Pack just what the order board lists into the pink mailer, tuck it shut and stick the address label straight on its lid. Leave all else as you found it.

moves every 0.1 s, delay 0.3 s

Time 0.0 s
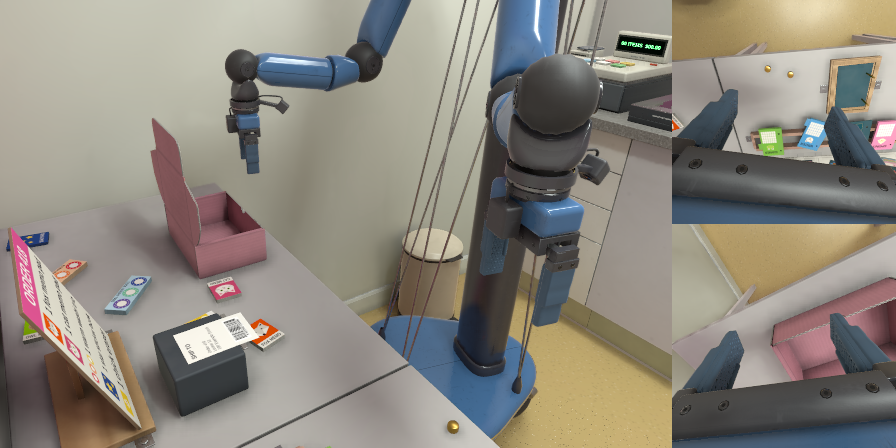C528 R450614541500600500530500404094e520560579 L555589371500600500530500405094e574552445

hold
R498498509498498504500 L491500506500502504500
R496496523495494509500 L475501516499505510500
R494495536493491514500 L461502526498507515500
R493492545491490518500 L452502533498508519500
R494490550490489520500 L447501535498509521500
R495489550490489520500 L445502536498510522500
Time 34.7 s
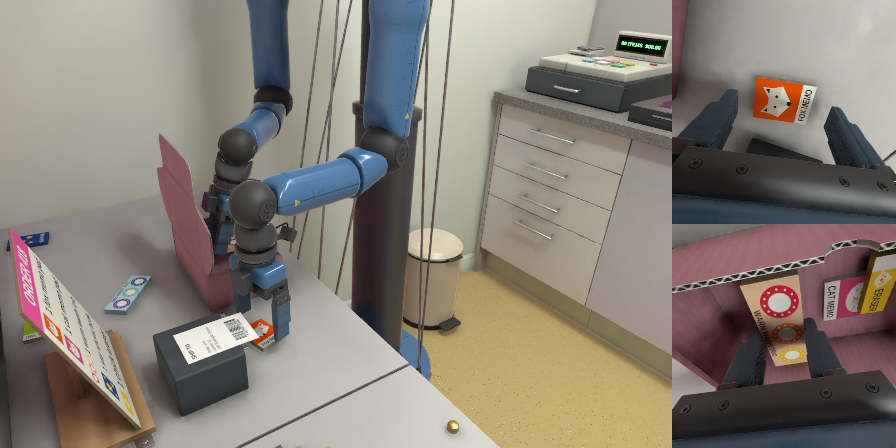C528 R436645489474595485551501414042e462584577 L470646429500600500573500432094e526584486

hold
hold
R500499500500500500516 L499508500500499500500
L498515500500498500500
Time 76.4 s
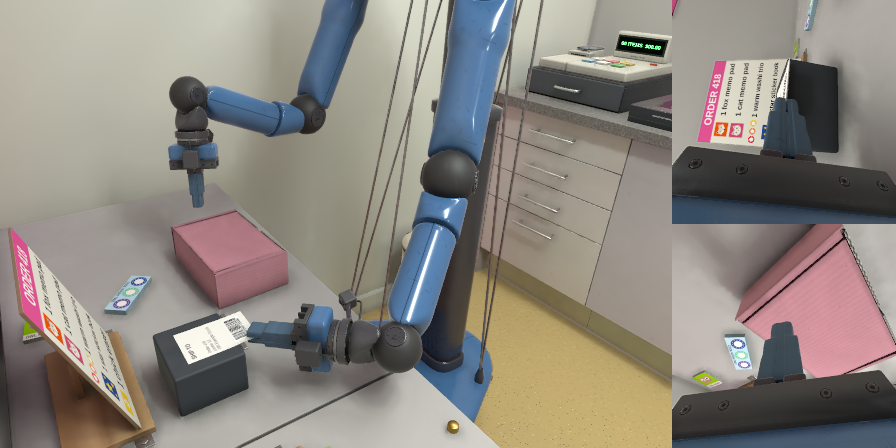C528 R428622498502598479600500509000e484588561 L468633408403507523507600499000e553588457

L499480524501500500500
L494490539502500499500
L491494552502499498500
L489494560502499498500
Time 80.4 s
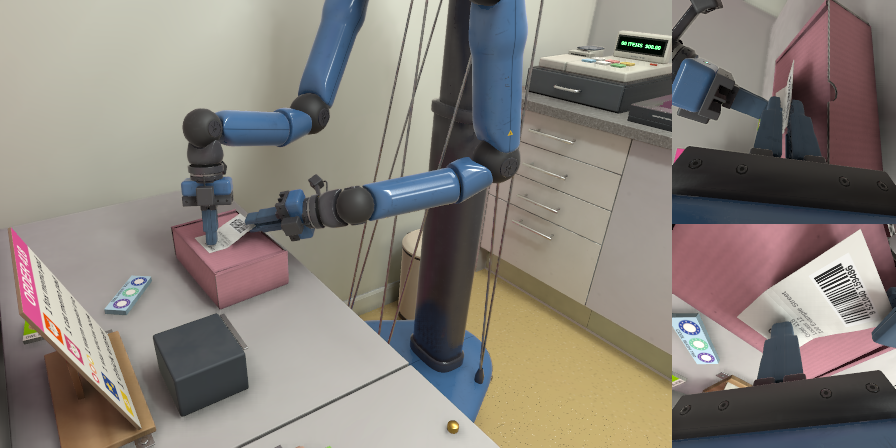C528 R439633477502598479599500510000e487585551 L457625486406527520530594515018e587595500

R500502501 L518494496
R502496502 L521492495
R506491505 L522491495
R513490509 L521489496
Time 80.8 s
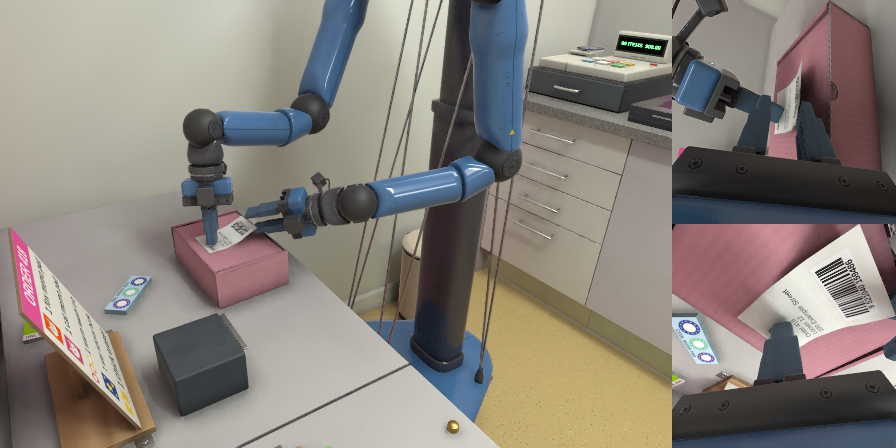C528 R439633477502598479599500510000e487585551 L459624486406527520530594515030e588595501

R518495513 L519489497
R514503511 L512493498
R508509506
R502510501
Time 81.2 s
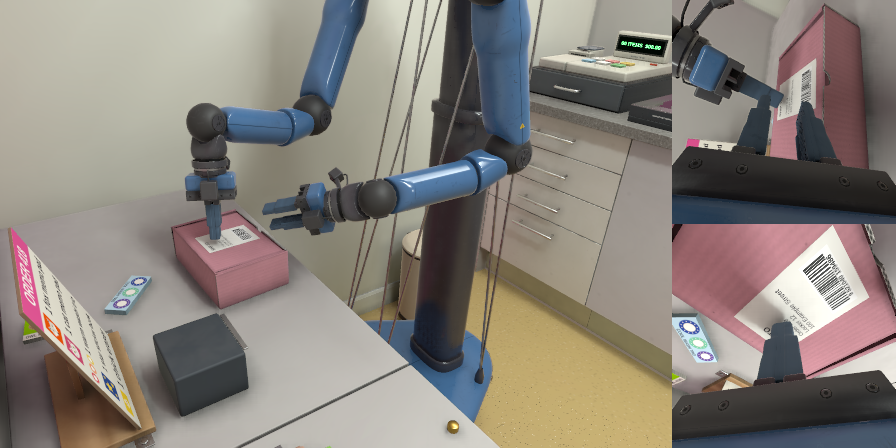C528 R442630479502598479599500510000e489587554 L468620483406527520531594515030e595592507

R500508500
R499504500
R501502501
R503497502
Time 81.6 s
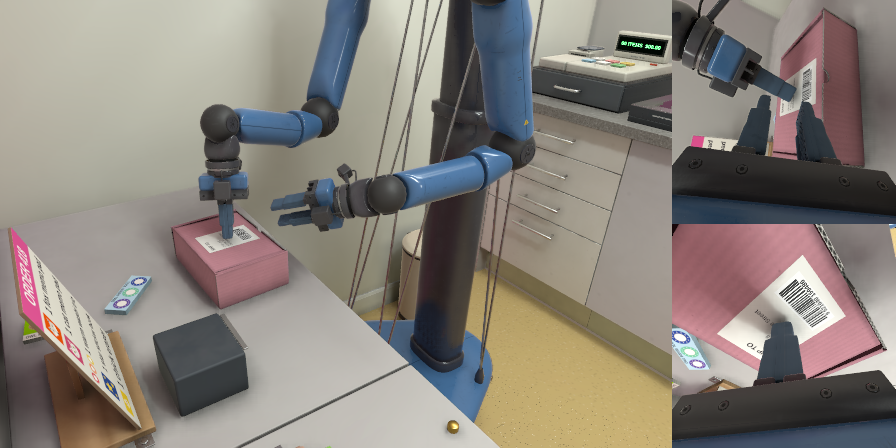C528 R446632482502598479599500510000e492589557 L472618483406527520530594515030e597591509

R507492505
R514492510
R520497514
R516503511
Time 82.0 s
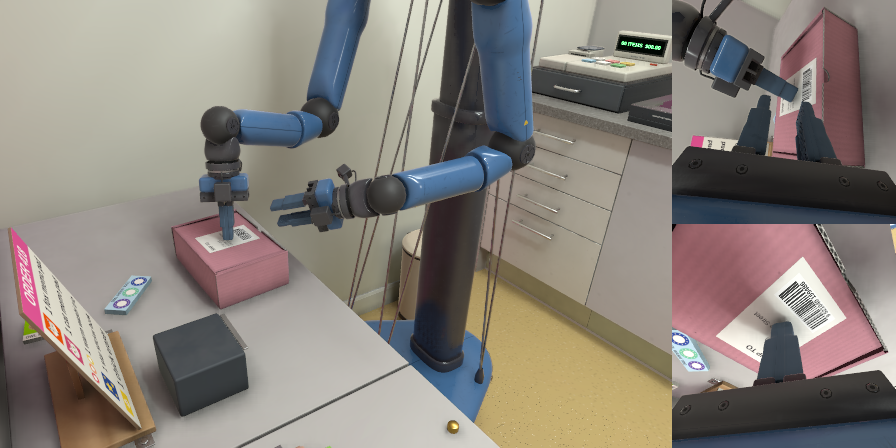C528 R446632482502598479599500510000e492589558 L472618483406527520530594515030e597591509

R508507506
R502508502
R500507500
hold
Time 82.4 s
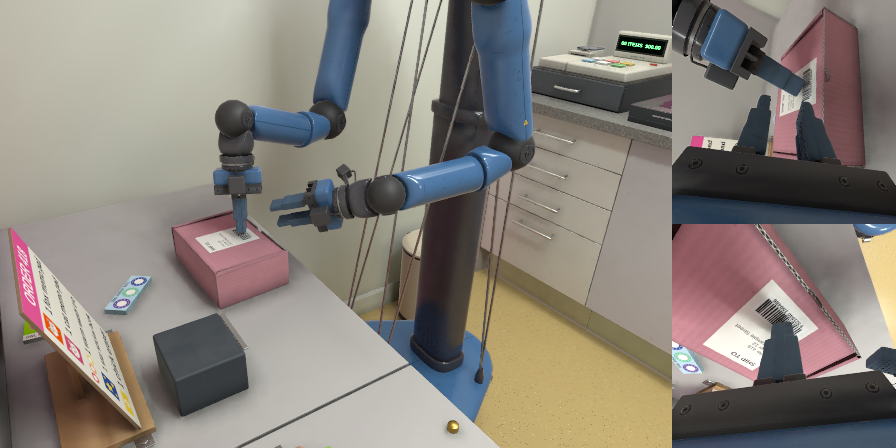C528 R453631487502598479599500510000e497592563 L472618483406527520530594515030e597591509

R500503500
hold
hold
hold
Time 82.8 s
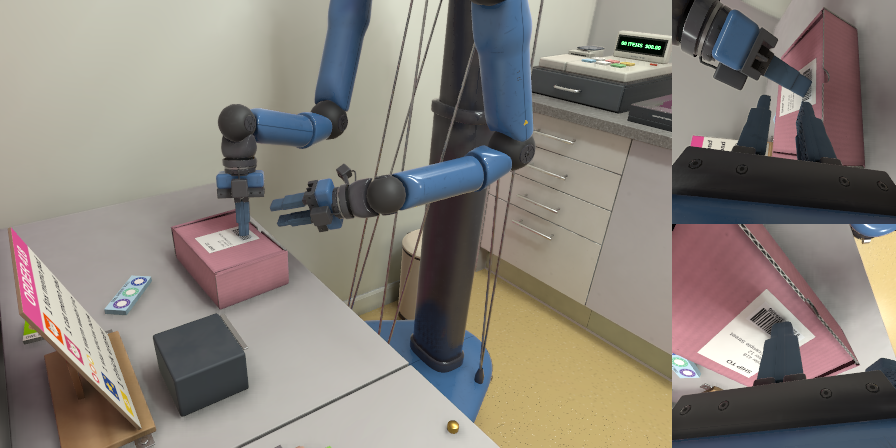C528 R454633487502598479599500510000e498592564 L472618483406527520530594515030e597591509

hold
hold
L500500499
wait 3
R500490500501500500540 L502486495500501500540
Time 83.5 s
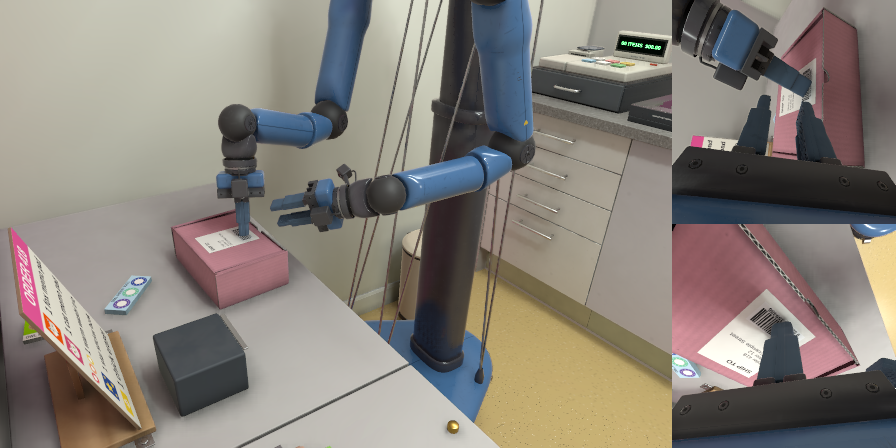C528 R454633487502598479599500510000e498592563 L472618483406527520530594515030e597591509

R499477501500500500540 L505471490
R495467504497500504540 L508460487
R492464509495500507540 L509456485
R490460513494500510540 L509459486
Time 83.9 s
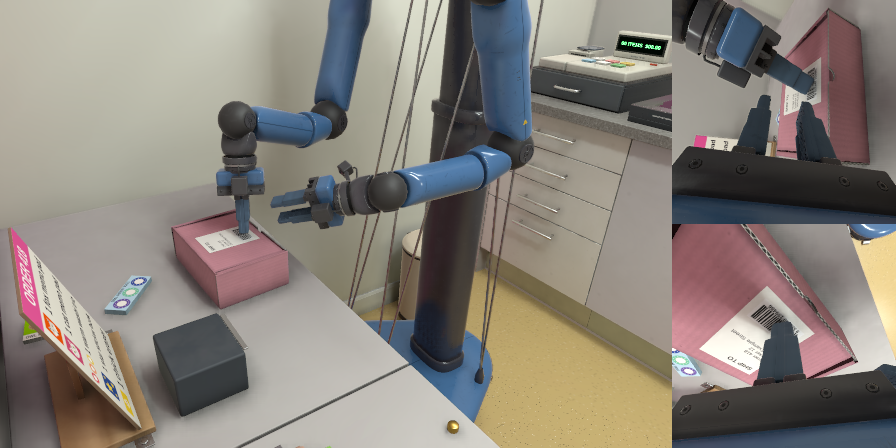C528 R454630487502598480599501510000e497592563 L472614481406527521530594515030e596591509

R489458514494500511540 L507467489
R489462512494500510540 L503481494500499500500
R491470509495500508532 L500494498
R495484505498500505500 L500499500500500500500
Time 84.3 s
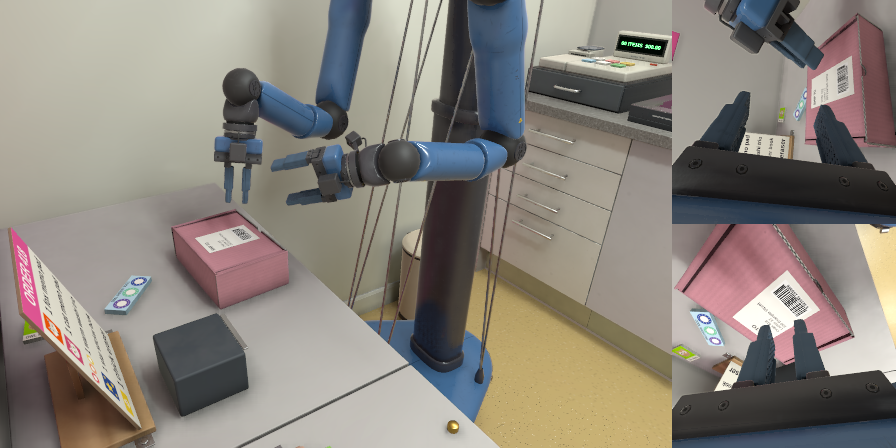C528 R450613492490595472599513510030e498593565 L476597475406527521531594515070e593592513

R499495501
hold
hold
hold
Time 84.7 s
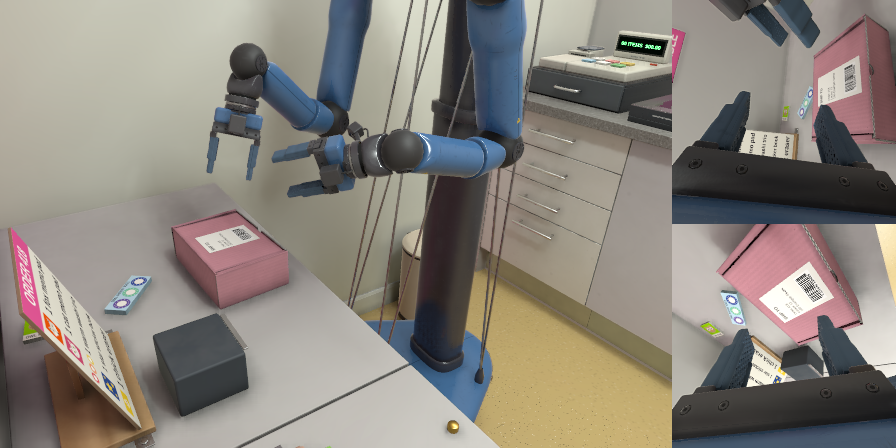C528 R447603495481592467597524509070e499593567 L477593474406528520531594515070e592592513

hold
hold
L500500501
hold
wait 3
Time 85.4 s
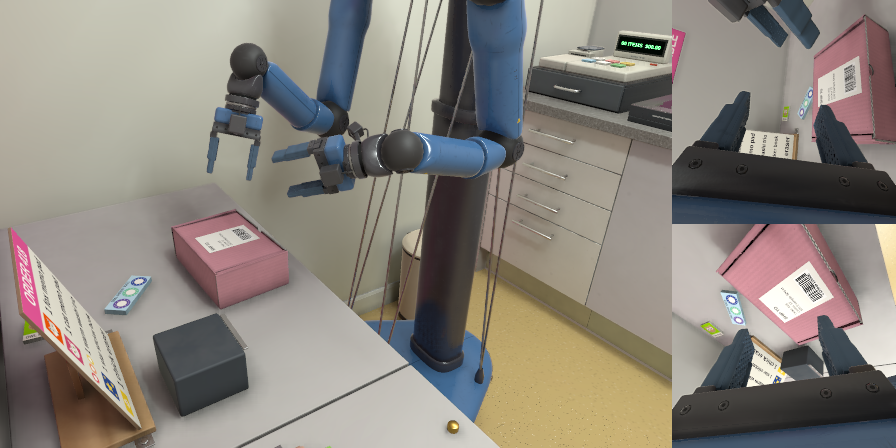C528 R447603495481592467597524509070e499593567 L477594474406528520531594515070e592592513

hold
hold
hold
hold
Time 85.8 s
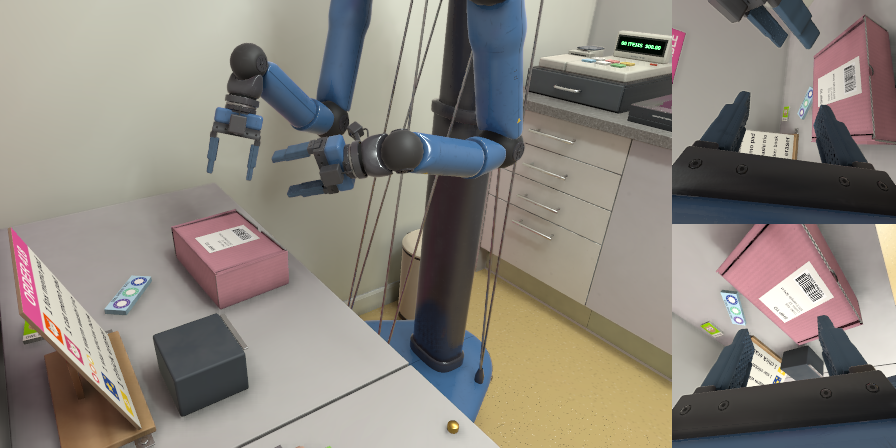C528 R447603495481592467597524509070e499593567 L477594474406528520531594515070e592592513

hold
hold
hold
hold
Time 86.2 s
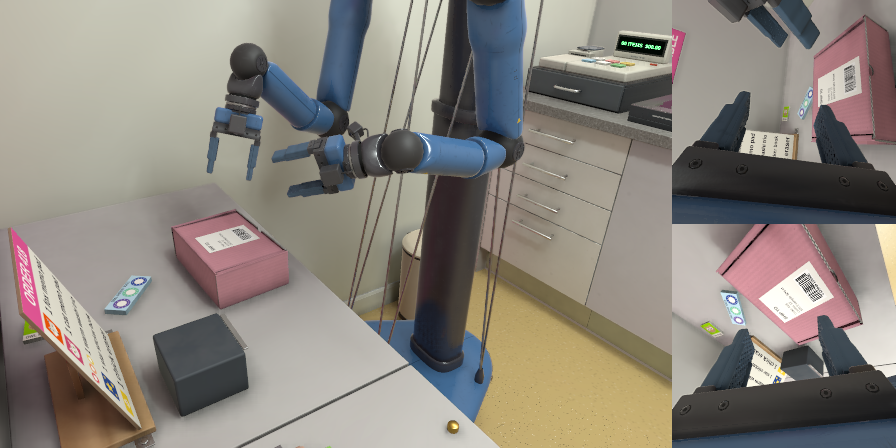C528 R447603495481592467597524509070e499593567 L477594474406528520531594515070e592592513

done
